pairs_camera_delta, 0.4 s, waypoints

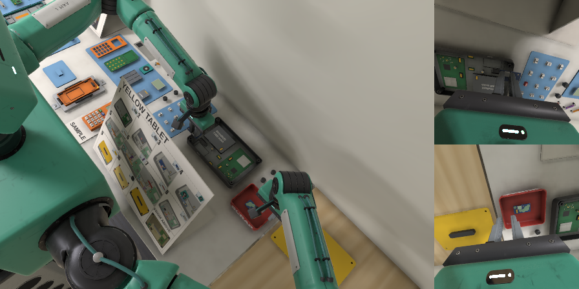R 149 199 909, -12 49 86, -66 -69 30, 20. L -72 -45 1023, -12 48 87, -66 -69 29, 11. Base. Camera 948, 11 -48 -87

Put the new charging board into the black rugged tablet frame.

R: position x=+0 y=+0 z=+0 | L: position x=+26 y=+48 z=+3 rotation rx=-0.2 ry=+0.3 rz=-0.2 grip=-11 | base forward=+0 left=+0 turn_left=+0.0
